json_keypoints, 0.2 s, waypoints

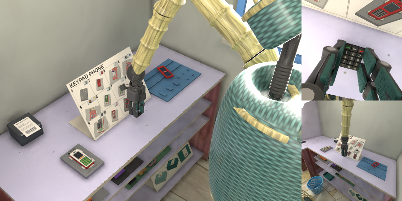R 702 -218 65, 1 0 -100, -7 -100 0, 33. Camera -107 826 1264, 43 -62 -65, -82 -58 1
{"arm": {"points": [701.2, -218.0, 185.1, 704.1, -192.1, 65.1, 700.2, -244.6, 65.2]}}

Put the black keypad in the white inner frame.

{"arm": {"points": [702.1, -163.1, 185.4, 704.9, -138.8, 65.4, 701.3, -187.4, 65.3]}}
